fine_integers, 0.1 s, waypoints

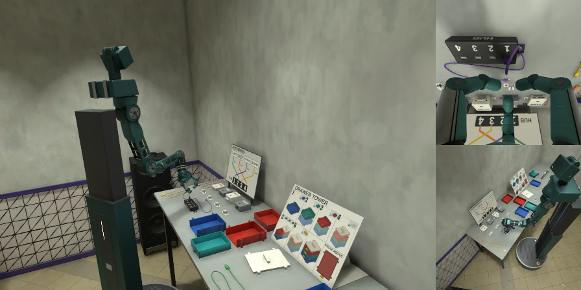R 441 -86 92, 32 -18 -93, 85 49 19, 28, tips 0 -22 136, 19 11 136, -19 11 136. Base. Camera -968 -1318 825, 79 56 -23, 56 -82 -6
44134,-8595,9196,14263,23736,96,2777,0,-2226,13611,1946,1123,13609,-1891,1092,13590,0,0,0

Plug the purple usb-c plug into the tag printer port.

43884,-9107,11284,13493,23528,416,2244,0,-1971,13457,1521,909,13391,-1459,873,13373,2,0,1
